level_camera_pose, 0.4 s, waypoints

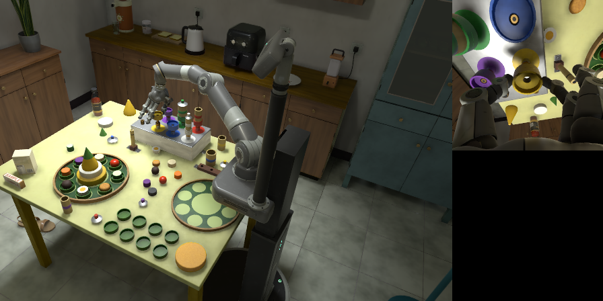R -322 1077 1745, -12 99 2, -65 -6 -76, 54, tips 0 -40 176, 30 95 176, 0 37 178, -30 104 173. Base. Camera 2133, 5 60 80, 100 -8 0
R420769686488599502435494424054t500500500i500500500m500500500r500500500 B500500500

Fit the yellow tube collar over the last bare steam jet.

R419773686488599503435495424039t500510498m500486497
